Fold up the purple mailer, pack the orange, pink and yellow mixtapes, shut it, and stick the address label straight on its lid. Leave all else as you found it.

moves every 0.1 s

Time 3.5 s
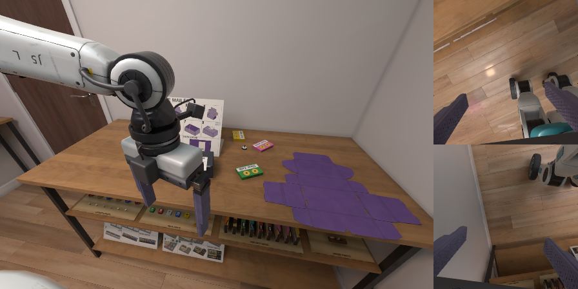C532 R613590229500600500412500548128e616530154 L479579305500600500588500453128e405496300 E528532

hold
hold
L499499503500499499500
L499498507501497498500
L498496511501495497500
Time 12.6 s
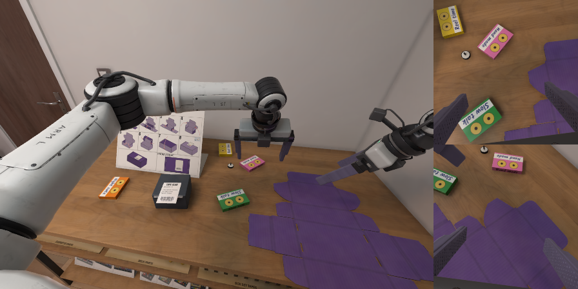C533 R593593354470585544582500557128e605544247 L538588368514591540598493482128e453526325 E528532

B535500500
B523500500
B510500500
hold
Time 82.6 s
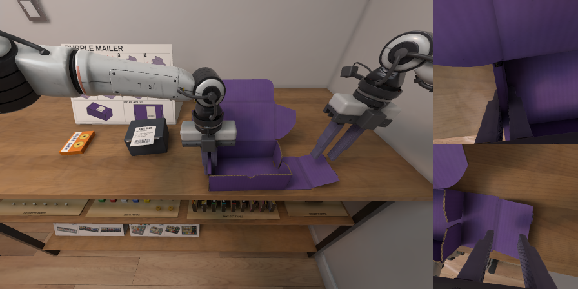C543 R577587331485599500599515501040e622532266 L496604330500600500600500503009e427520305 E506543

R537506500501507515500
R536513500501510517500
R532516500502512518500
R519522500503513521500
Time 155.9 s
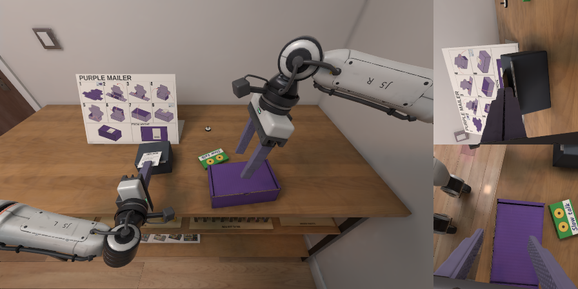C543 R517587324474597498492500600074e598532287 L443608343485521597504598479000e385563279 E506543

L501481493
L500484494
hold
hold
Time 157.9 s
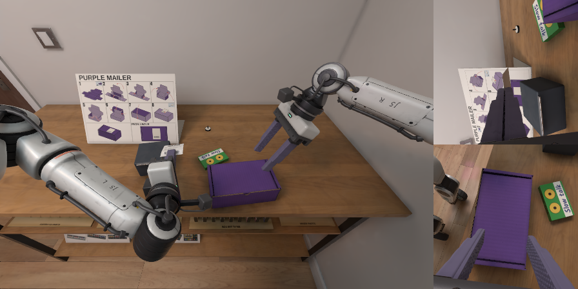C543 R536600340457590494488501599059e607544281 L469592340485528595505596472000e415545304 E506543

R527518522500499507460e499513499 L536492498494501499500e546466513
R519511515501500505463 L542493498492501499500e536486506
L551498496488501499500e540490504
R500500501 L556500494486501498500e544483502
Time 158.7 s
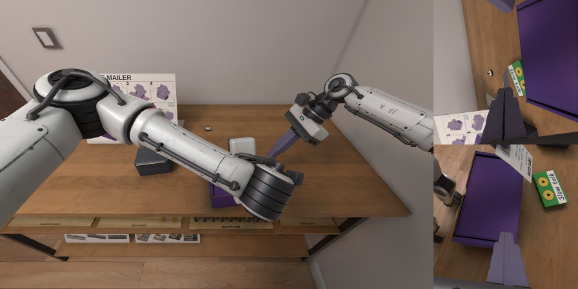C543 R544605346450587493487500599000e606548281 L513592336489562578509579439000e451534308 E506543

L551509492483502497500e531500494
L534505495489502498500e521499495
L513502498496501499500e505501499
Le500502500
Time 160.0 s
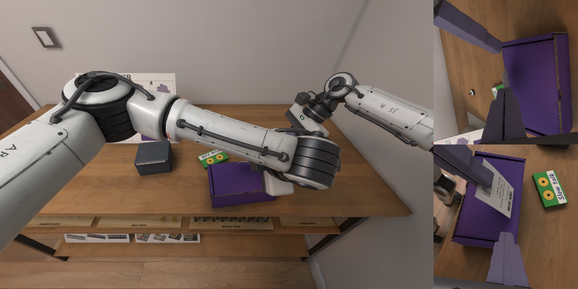C543 R544604346450587493487500599000e606548281 L527594334492574566510567426000e460533306 E506543

L500506499
L500511498
L501513495
R498500500 L501513493
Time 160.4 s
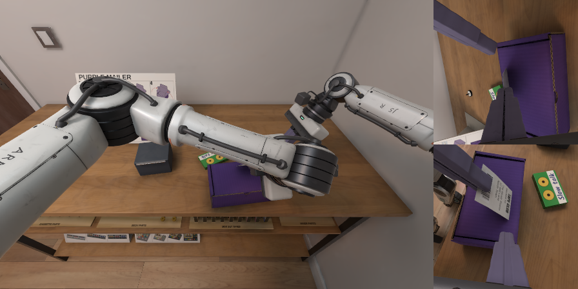C543 R544604346450587493487500599000e606548281 L527597333492574566510567426000e461535306 E506543

R488502498 L501513492
R477505497 L501513491
R473507496 L501514492
R474507496 L500514494
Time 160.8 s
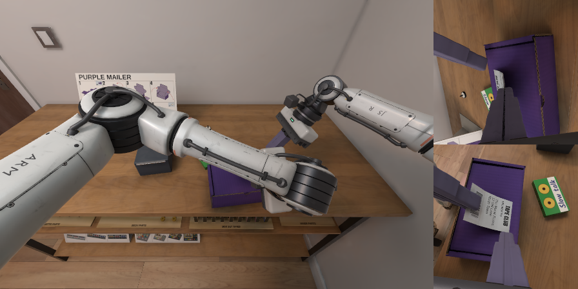C543 R536606345450587493487500599000e604549282 L528604329492574567510567426000e463539305 E506543

R478509497 L501513496
R484512498 L501512497
R491511499 L500508498
R497509500
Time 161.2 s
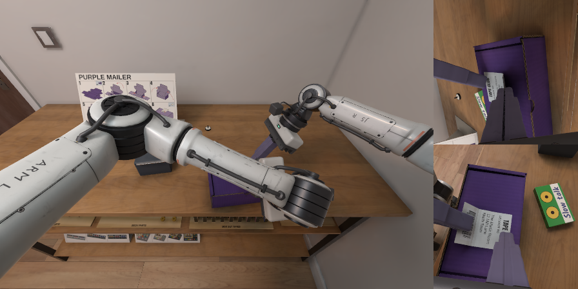C543 R529611344450587493487500599000e601551284 L528609328492574567510567426000e464542305 E506543

R500508500
R501508499 L500500500500500500510
R501509499 L500500500
hold
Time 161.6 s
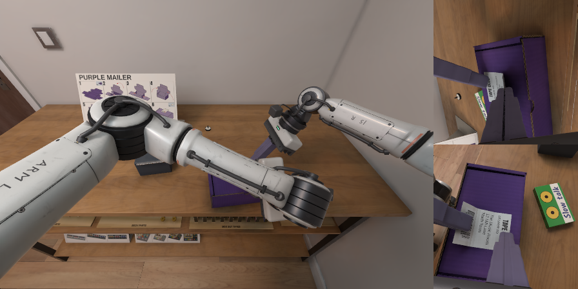C543 R529612344450586494487499599000e601552284 L528609328492574567510567427000e464542305 E506543

hold
L500499500
L500492494
L501485490499500500490
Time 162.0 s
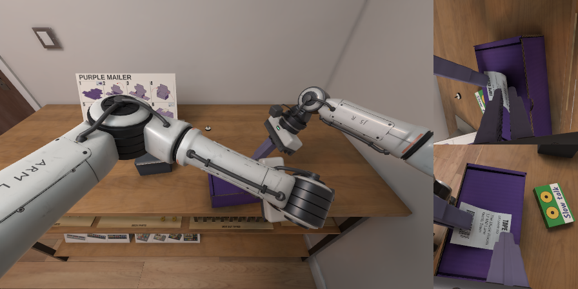C543 R529612344450586494487499599000e601552284 L528608327492574567510567427010e464541305 E506543

L496488504
L492494520e487490504
L488502534
L489510535
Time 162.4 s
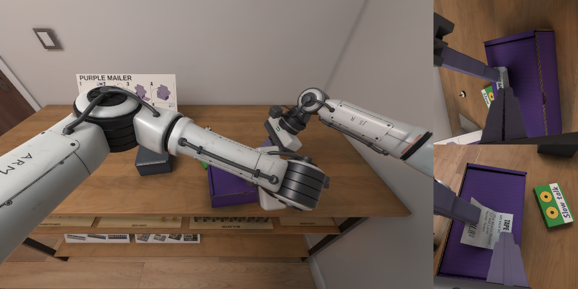C543 R529612345450586494487499599000e601552284 L525605333492575566509567426000e460539307 E506543

L492518529
L494522524
L497519518
L502511509
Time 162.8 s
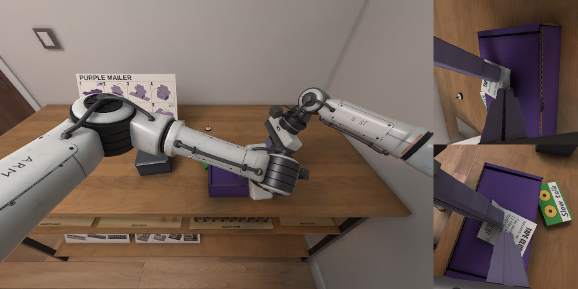C543 R530613345450586495487499599000e602552284 L523612341492575565509566425000e456542307 E506543

R499508496 L502507499
L502506491
L502506485
L503507480
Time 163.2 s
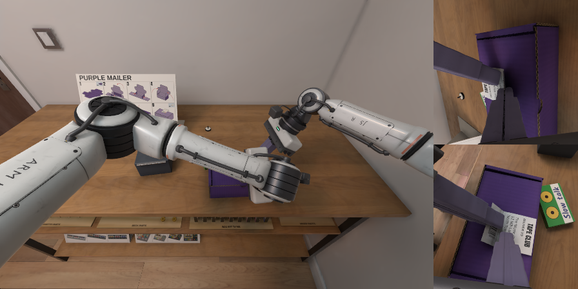C543 R529612344450586494487499599000e601552284 L523612339491573568510568427000e457543307 E506543

L505507478
L506507476
L506508473
L506508472
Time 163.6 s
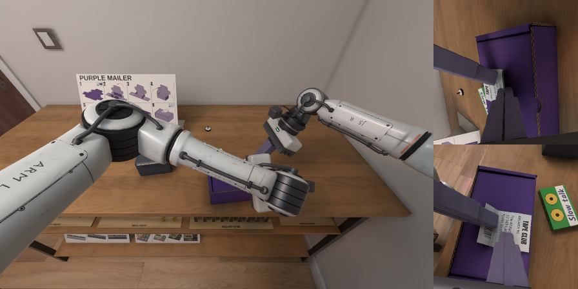C543 R528612342450586491485502599000e601553284 L523612335490571569512570430000e460544306 E506543

L507509469
L507509468494504500500e507501498
L507509470
hold
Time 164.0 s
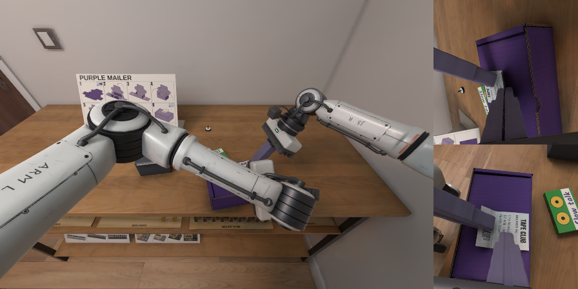C543 R528612340450585488483505599000e601553284 L524612332489569571513572432001e462544306 E506543

hold
hold
R504507512504503499500 L504508485493503500500
R503505508502501499500 L502504492496501500500
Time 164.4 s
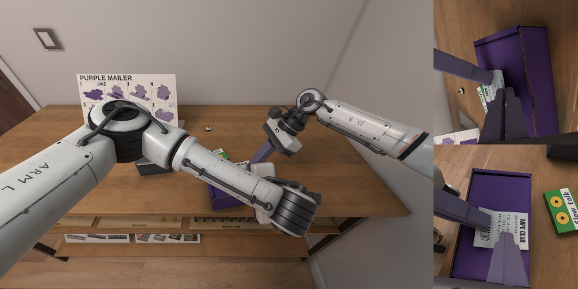C543 R528612340449585488484505599000e601553285 L524612330491569572511572432004e462544306 E506543

R501503504501500499500 L501501497498500500500
R501500501501500499500 L500501500499500500500
R507495500502499500500 L500502500
R515491501503499500500
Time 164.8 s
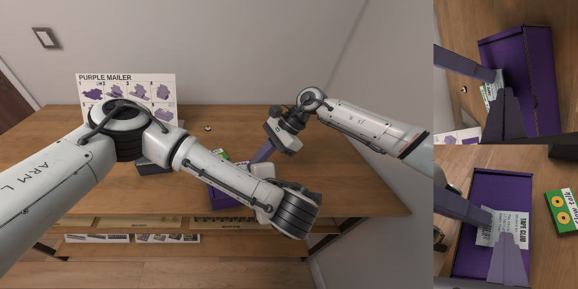C543 R529611340450585487482505598000e601552284 L524611330490568573512573433000e462543305 E506543

R521495504504499499500
R520503504504498499500
R513508502
R505509501
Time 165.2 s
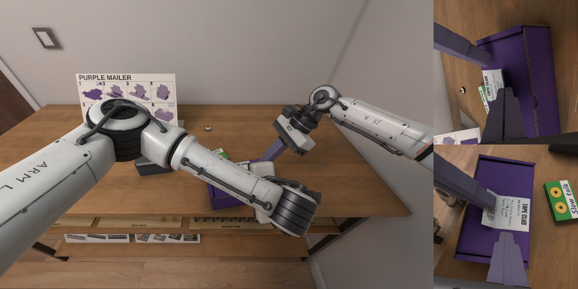C543 R536611341450586490480500598000e605552281 L523611330490569572512572432000e462543305 E506543

R501506500
hold
R500502500
hold
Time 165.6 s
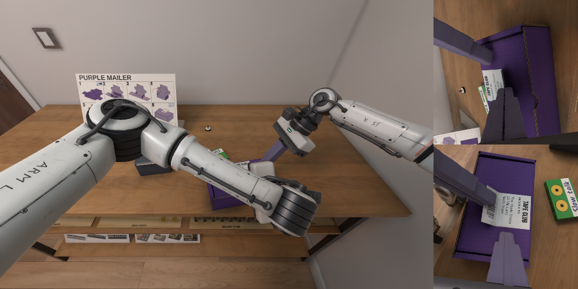C543 R537612341450586490480500598000e605552281 L523611330490569572512572432000e462543305 E506543

hold
R500503500 L500499500
L500497500
R500504500 L500495500
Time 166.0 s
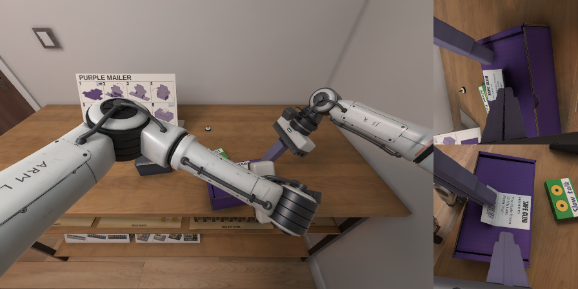C543 R537612341450586490480500598000e605552281 L523610330490569572512572432000e462543306 E506543

L500495501
L500496501
R500504500500500499500 L500496501
L500495502
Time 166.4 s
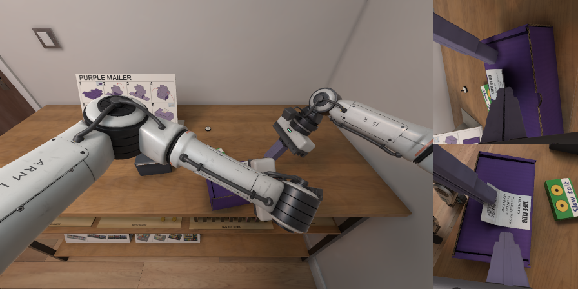C543 R537612341450586490480500598000e605552281 L523608331490569572512572432000e461542306 E506543

L500495502
hold
hold
hold
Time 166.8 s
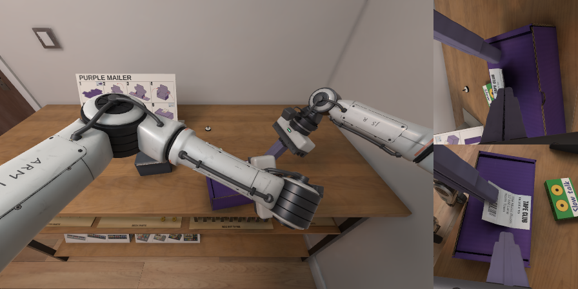C543 R537612341451586490480500598000e605552281 L523607331490569572512572432000e461541306 E506543

L500499500
L499497501
L499496502
L499496503
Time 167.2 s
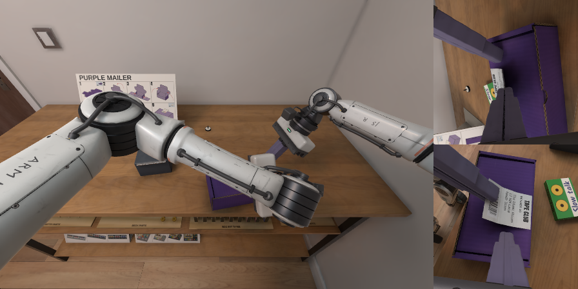C543 R537612341451586490480500598000e605552281 L523606332490569572512572432000e461541306 E506543

L500496503
L500496503
L500496503
L500496502
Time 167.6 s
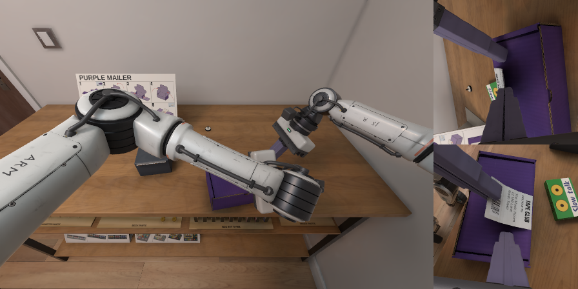C543 R537612341451586490480500598000e605552281 L523604333490569572512572432000e460540306 E506543

L500497502
L500497502
L500497502
L499497501
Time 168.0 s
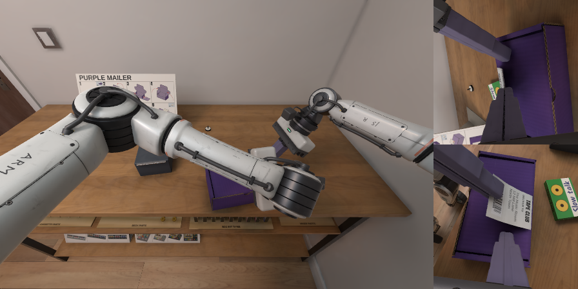C543 R537612341451586490480500598000e605552281 L523602333490569572512572432000e460539306 E506543

L499498501
L500499501
hold
hold
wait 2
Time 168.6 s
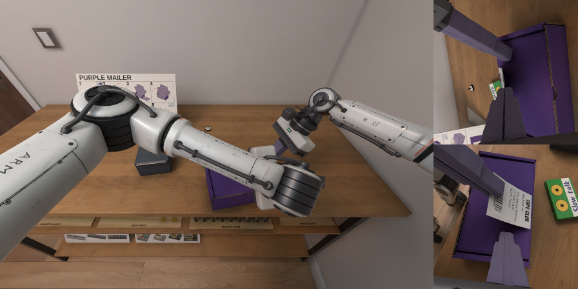C543 R537612341451586490480500598000e605552281 L523602333490569572512572432000e459538306 E506543

L500493501497500498500
L500487501495500497500
L501490502495500497500
L504496501497500498500
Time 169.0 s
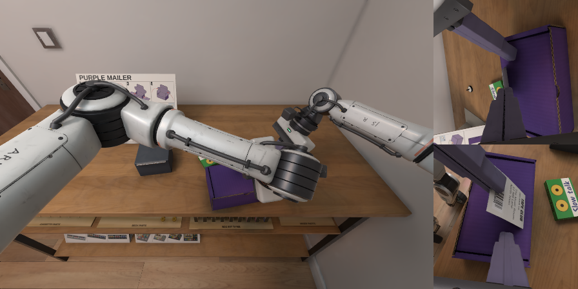C543 R537612341451586490480500598000e605552281 L523598333493573568514568428000e456537307 E506543

L504503499
L503508496
L501510493
R499502500 L501511492
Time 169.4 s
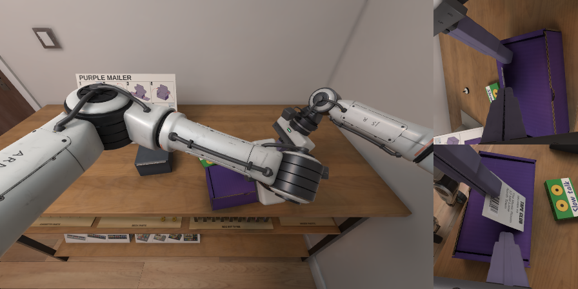C543 R537612341451586490480500598000e605552281 L524600332493574567515567428000e457538307 E506543

R497494501 L502512492e505502499
R492485502500499500500 L502512493499500500500e504503499
R484486503 L501512495
R478496504 L500513496
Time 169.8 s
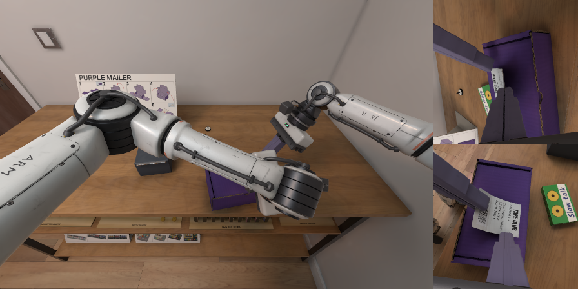C543 R533608342451586490480500598000e603551283 L525606329493574567515567427000e459541306 E506543

R481505503 L501512497
R488510502 L501511497
R494511501 L501507498
R498509500
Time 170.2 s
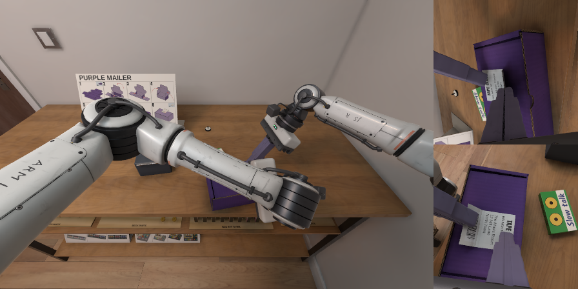C543 R527612343451587490479500598000e599552285 L525610328493574567515567427000e460543306 E506543

R500507500
R501508500
R500509500
hold
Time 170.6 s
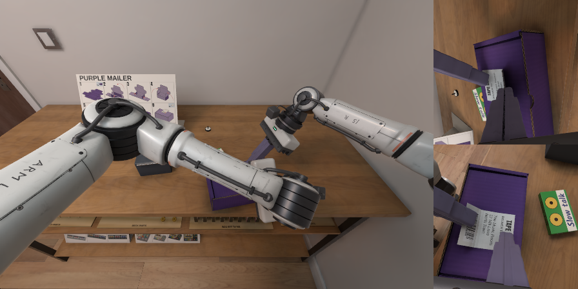C543 R527612343450586490479499598000e599553285 L525610328493574567515567427000e460543306 E506543

hold
L500500500500500500514
hold
hold
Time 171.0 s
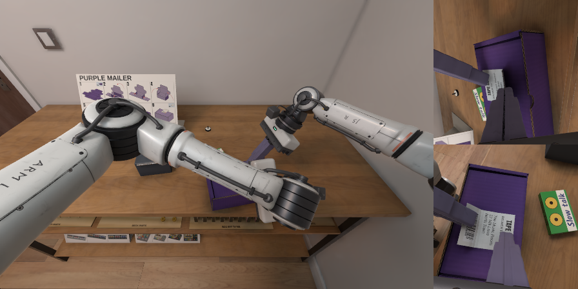C543 R527612343450586490479499598000e599553285 L525610328493574567515567428000e460543306 E506543

hold
hold
hold
hold
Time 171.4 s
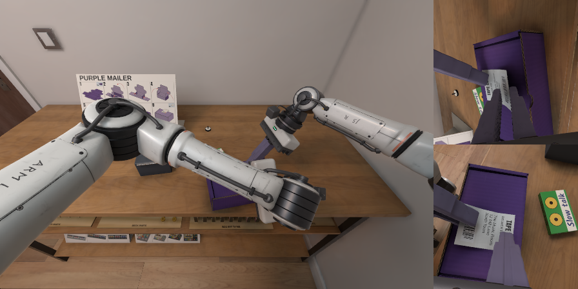C543 R527612343450586490479499598000e599553285 L525610328493574567515567427014e460543306 E506543

hold
hold
L500501501
L500498498
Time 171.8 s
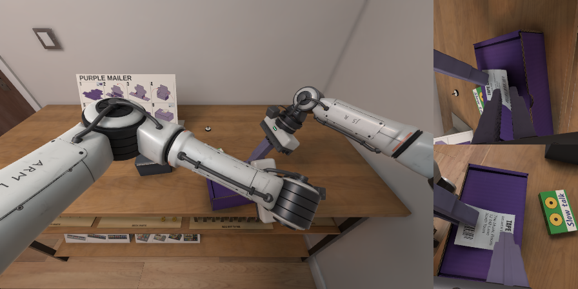C543 R527612343450586490479499598000e599553285 L525610328493574567515567427014e460543306 E506543

L501491492
L502486488
L501485487
L501489491
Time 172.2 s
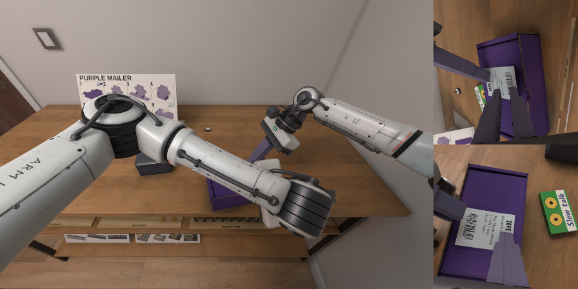C543 R527612343450586490479499598000e599553285 L526605323493574567515567427014e462541306 E506543

hold
L500500500
hold
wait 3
L501501502
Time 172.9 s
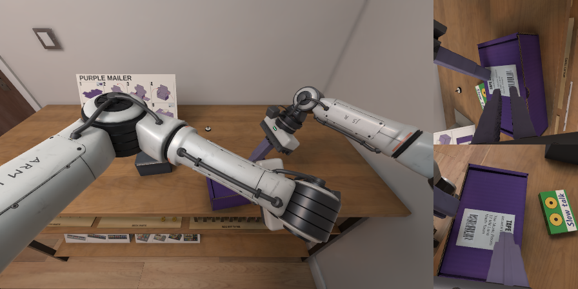C543 R527612343450586490479499598000e599553285 L526603322493574567515567427014e462541306 E506543

hold
hold
hold
L496502514499499501486
L492504527499498502500
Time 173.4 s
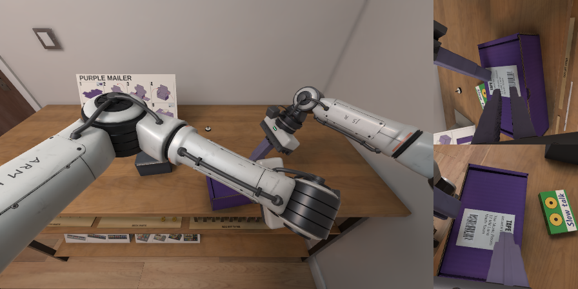C543 R527612343450586490479499598000e598553286 L525604324492574567515567427014e461541306 E506543

L491505532499498503500
L492506530500498503500
L494510526e496501501
L495515521500499500500e495503501
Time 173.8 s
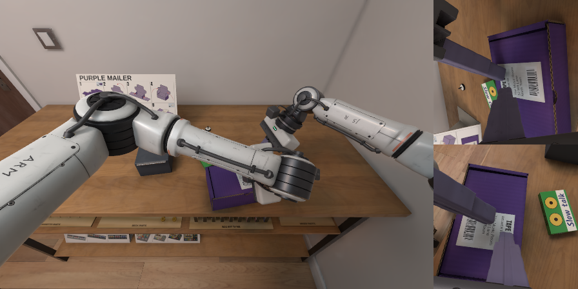C543 R527612343450586490479499598000e599553285 L522607337487574566515567427000e458541307 E506543

L496515514
L498514508
L500512504
L500509501
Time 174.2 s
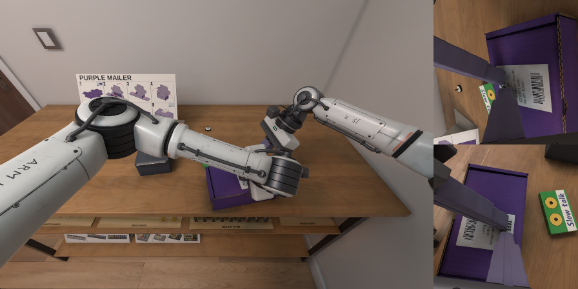C543 R527612343450586490479499598000e599553285 L521612341487574566515567428000e457543307 E506543

L502507495
L503507489
L504507484
L505508480497501500500
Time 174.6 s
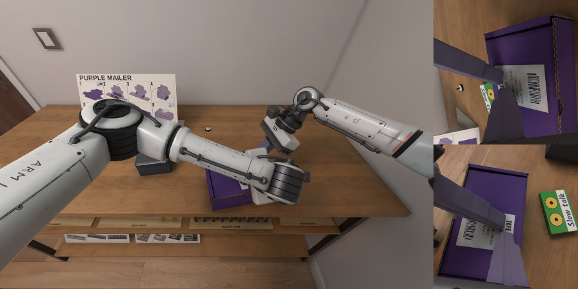C543 R527612343450586490479500598000e599553285 L521612339487572568515569430000e459544307 E506543

L505508479
L505508478
L505508478
L505508479
